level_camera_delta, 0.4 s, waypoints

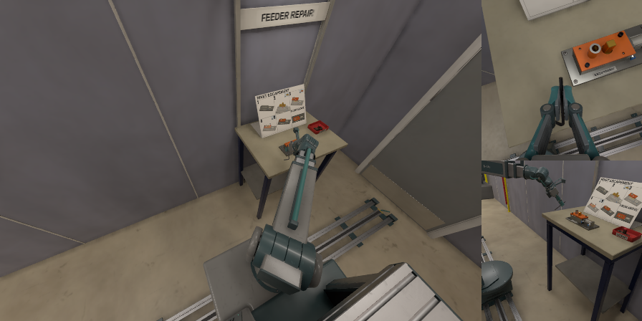R 295 723 689, -13 80 59, 99 4 15, 3. Base. Camera 1679, 0 77 64, 100 0 0

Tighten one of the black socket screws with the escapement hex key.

R491494525534429449497 B500500500
